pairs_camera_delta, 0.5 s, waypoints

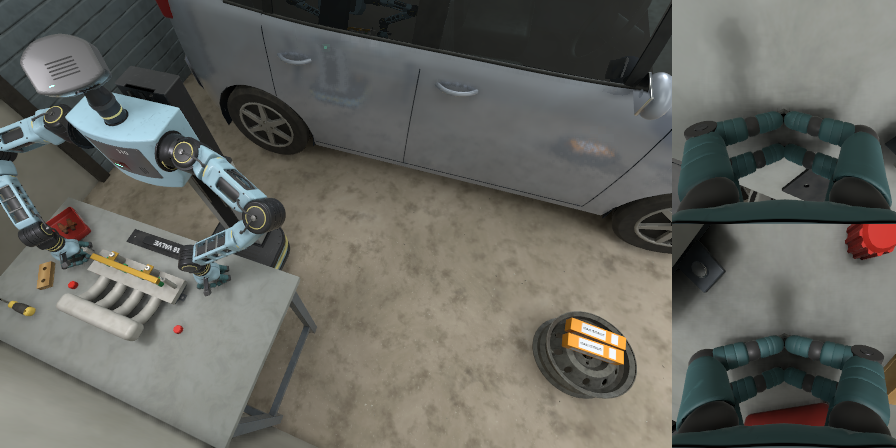R -977 138 1288, 7 47 88, -84 50 -20, 1, tips 19 -8 108, 19 9 108, -19 6 109, -19 -6 109. L -433 210 1210, 7 47 88, -96 28 -8, 1, tips 19 8 109, 19 -9 108, -19 -6 108, -19 7 108. Base. Camera 1950, -6 -47 -88

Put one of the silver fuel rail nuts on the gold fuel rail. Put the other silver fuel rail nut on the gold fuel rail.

R: position x=-1 y=-2 z=-6 rotation rx=+0.1 ry=+0.0 rz=+0.0 grip=-1 thumb thumb_x=+0 thumb_y=+2 thumb_z=-1 index index_x=+0 index_y=-4 index_z=-2 middle middle_x=+0 middle_y=-3 middle_z=-2 ring ring_x=+0 ring_y=+3 ring_z=-2 | L: position x=-1 y=-3 z=-5 rotation rx=+0.1 ry=+0.0 rz=-0.1 grip=-1 thumb thumb_x=+0 thumb_y=-2 thumb_z=-1 index index_x=+0 index_y=+3 index_z=-1 middle middle_x=+0 middle_y=+2 middle_z=-1 ring ring_x=+0 ring_y=-2 ring_z=-1 | base forward=+0 left=+0 turn_left=+0.0
